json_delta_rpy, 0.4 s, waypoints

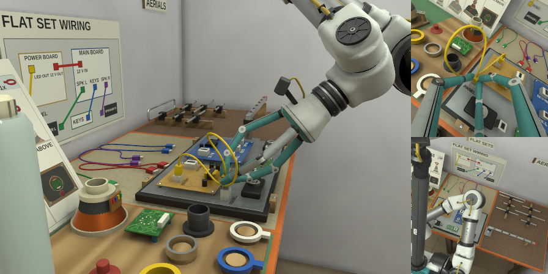R 461 138 804, 72 24 -66, 21 -97 -12, 7, tips 0 -18 203, 7 0 199, -5 1 199. Base. Camera 321 669 1042, 32 -90 -29, -94 -33 1

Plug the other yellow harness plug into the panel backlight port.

{"arm": {"position": {"x": -0.6, "y": -0.6, "z": -5.9}, "rotation": {"roll": -0.2, "pitch": -0.1, "yaw": -0.1}, "grip": 0.00, "thumb": {"thumb_x": 0.0, "thumb_y": 16.7, "thumb_z": -4.7}, "index": {"index_x": -3.1, "index_y": 6.8, "index_z": 1.0}, "middle": {"middle_x": -2.0, "middle_y": 3.6, "middle_z": 1.6}}}
